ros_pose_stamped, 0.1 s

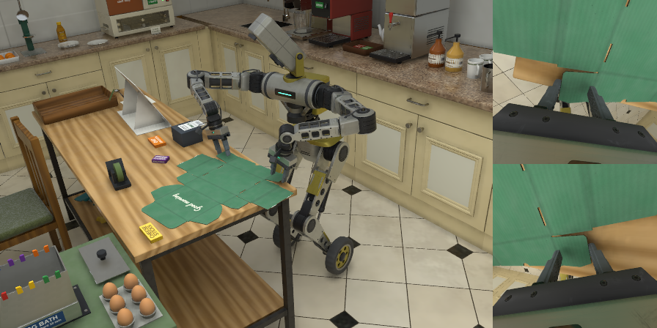R 393 -138 825, 2 28 -96, -5 -96 -28, 51. L 410 197 825, -2 -28 -96, -4 -96 28, 51. Base. Camera 1684 1322 1781, -62 -63 -46, -68 73 -8
right_pose: {position: {x: 0.3932, y: -0.1378, z: 0.8254}, orientation: {x: -0.990, y: 0.027, z: -0.004, w: 0.141}}
right_gripper: {position: 0.0515}
left_pose: {position: {x: 0.4099, y: 0.1968, z: 0.8248}, orientation: {x: 0.990, y: -0.022, z: -0.005, w: 0.139}}
left_gripper: {position: 0.0513}
base: {forward: 0.0000, left: 0.0000, turn_left: 0.000}

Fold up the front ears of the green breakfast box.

right_pose: {position: {x: 0.3933, y: -0.1338, z: 0.8388}, orientation: {x: -0.974, y: 0.023, z: -0.004, w: 0.226}}
right_gripper: {position: 0.0500}
left_pose: {position: {x: 0.4096, y: 0.1934, z: 0.8376}, orientation: {x: 0.975, y: -0.026, z: -0.006, w: 0.222}}
left_gripper: {position: 0.0498}
base: {forward: -0.0002, left: 0.0000, turn_left: 0.000}
